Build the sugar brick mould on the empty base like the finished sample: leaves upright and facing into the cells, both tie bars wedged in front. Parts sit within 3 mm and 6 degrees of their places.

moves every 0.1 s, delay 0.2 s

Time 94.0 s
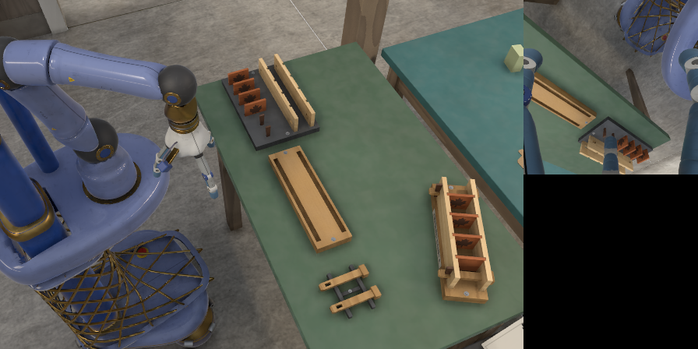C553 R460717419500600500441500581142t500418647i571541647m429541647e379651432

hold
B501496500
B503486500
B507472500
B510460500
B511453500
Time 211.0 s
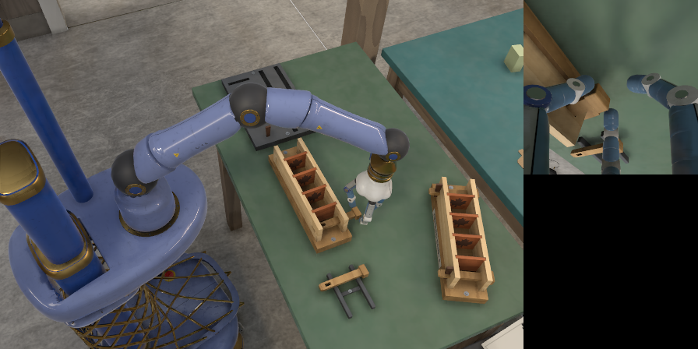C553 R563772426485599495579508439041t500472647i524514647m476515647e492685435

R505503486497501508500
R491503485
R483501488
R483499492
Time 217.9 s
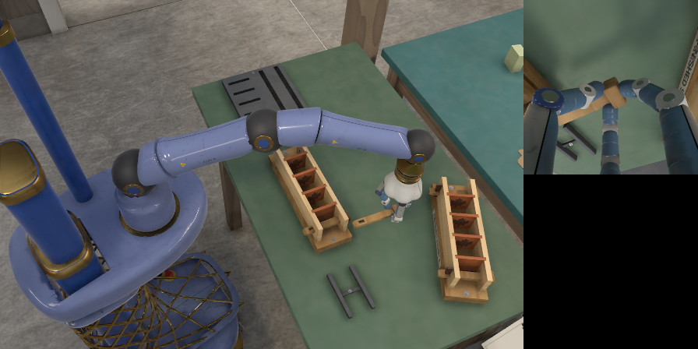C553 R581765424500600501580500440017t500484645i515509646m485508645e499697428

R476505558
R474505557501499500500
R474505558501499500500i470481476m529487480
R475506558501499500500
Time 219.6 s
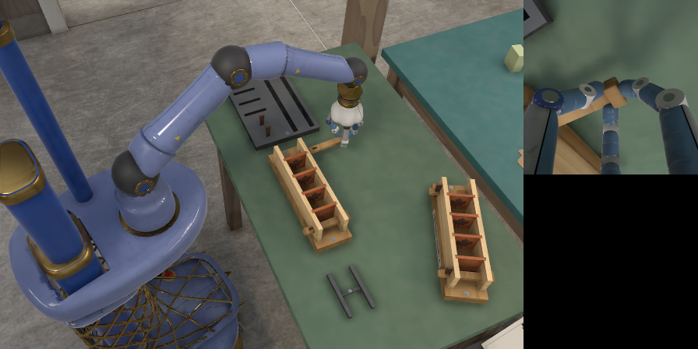C553 R556771488502600502582499443017t500484645i515509646m485508645e482681461

R495499498499503501500
R495499498m530488480
R494500498
R494500497
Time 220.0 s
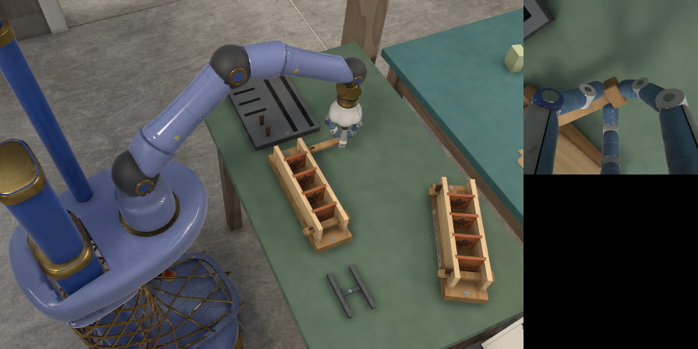C553 R554771487502600501580499441017t500484645i515509646m485508645e481681461

R495500498
R495500498
R494499498
R494499497
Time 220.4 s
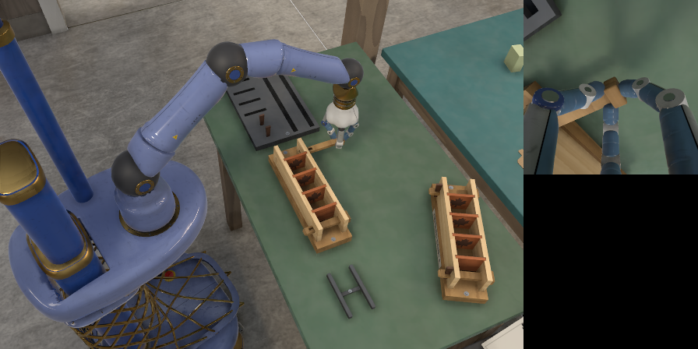C553 R552772486502600501580499440017t500485645i515509646m485508645e480679461

R494499497
R495500498
R495500498
R494500498
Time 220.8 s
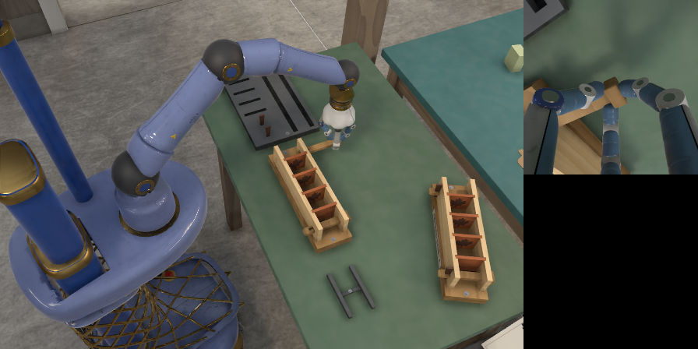C553 R549771485502600501580499440017t500485645i515509646m485508645e478677460

R494499497
R494499497
R495500498
R495500498
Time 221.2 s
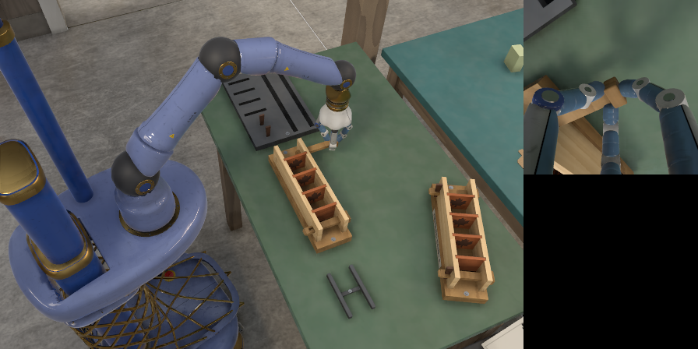C553 R547771484502600501580499440017t500485645i515509646m485508645e476675460

R495500497
R494499497
R494500498t501521488
R495500498
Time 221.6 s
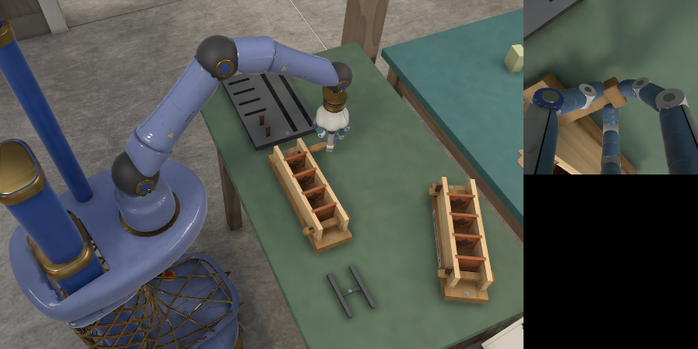C553 R545771483502600501580499440017t500485645i515509646m485508645e475673459

R495500498
R494499497
R494499497
R495500498
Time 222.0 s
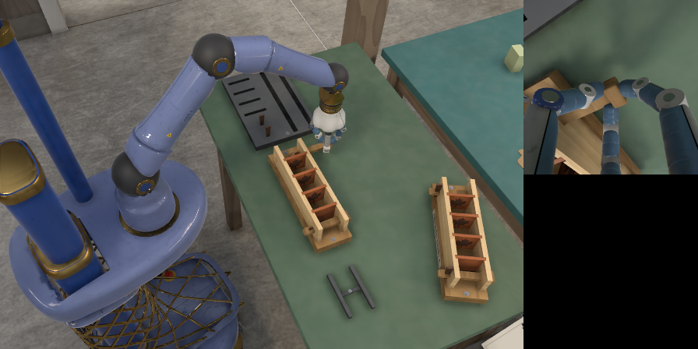C553 R543772482502600501580499441017t500484645i515509646m485508645e473672459

R495500498
R494500498
R494499497
R495499498
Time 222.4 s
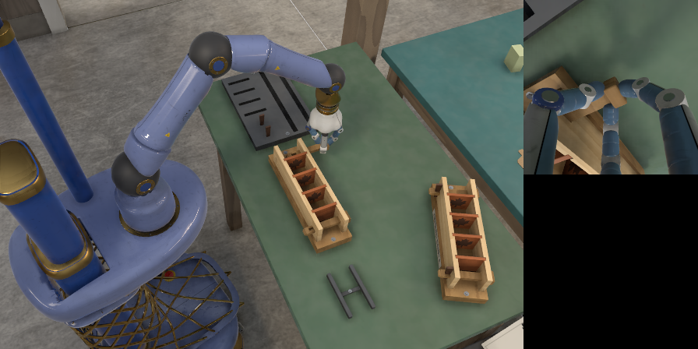C553 R540771481502600501580499441017t500484645i515509646m485508645e472670458

R495500498t501521488i469481475m529489481
R494500498
R494499497
R495500497
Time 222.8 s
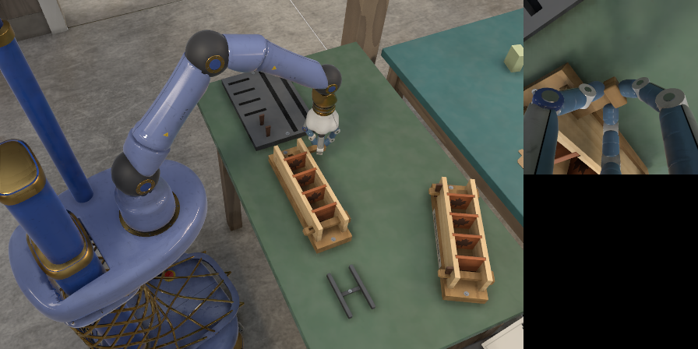C553 R538771481502600501580499441017t500484645i515509646m485509645e470668457

R495500498
R495500498
R495499497
R497499498
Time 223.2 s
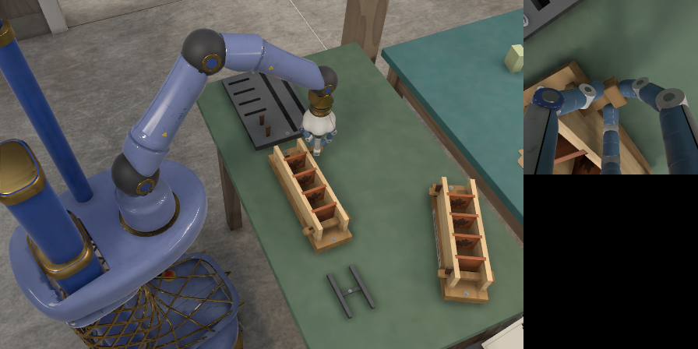C553 R536771480502600501580499441017t500484645i515509646m486509645e469667457

hold
hold
Rt501516492i475485483m522490487
Rt500506498i491494496m508497497
Rt500499500i501500500m500501500
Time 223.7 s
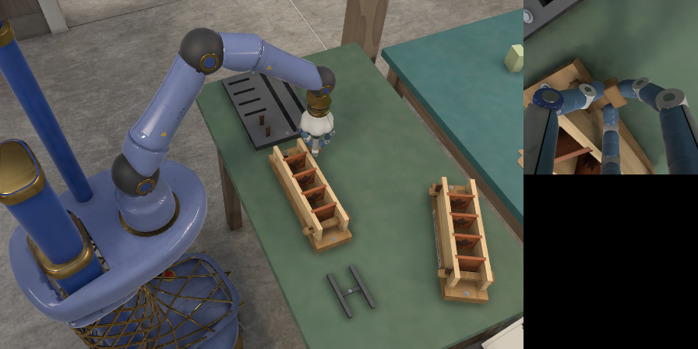C553 R534771479502600501580499441017t500484645i515509646m485509645e468666456

Rt500499500i501501500m499501500
Rt500498499i501501499m499501499
Rt500498499i501501499m499501499
Rt500495500i505503500m496503500
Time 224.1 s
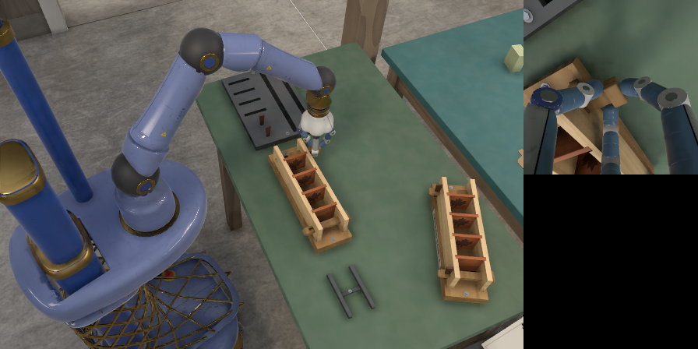C553 R534771479502600501580499441022t500482646i517510647m483510646e468666456

Rt500491501i508504500m491505501
Ri506503500m493504501
hold
Rt500498500
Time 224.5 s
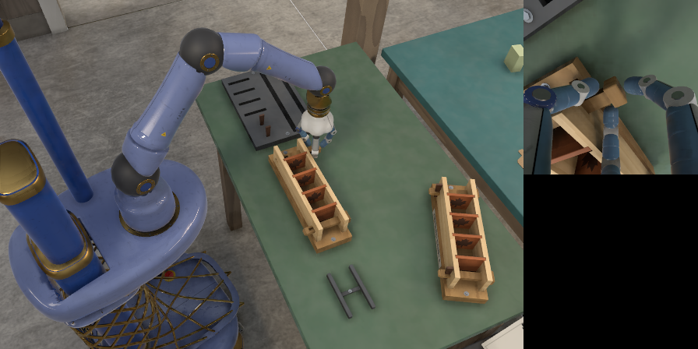C553 R534771479502600501580499441035t500475646i523513647m478513646e468666456

hold
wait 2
R508501503498501504500
R516502507496501509500
R523504510494502514500
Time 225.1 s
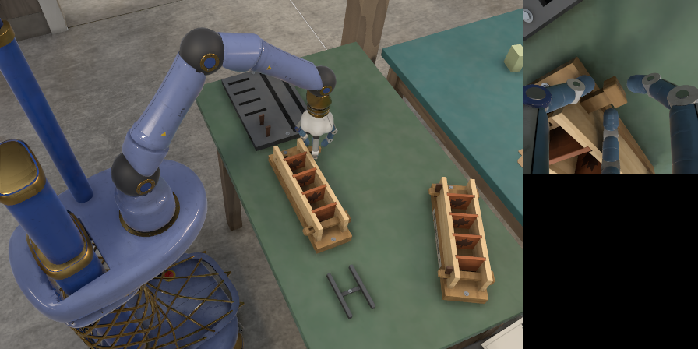C553 R535771479501600501580500441041t500472646i524514646m475514647e468666456

R522504512493502517500
R513504516493502516500
R501504519495501513500
R488502512497501507500
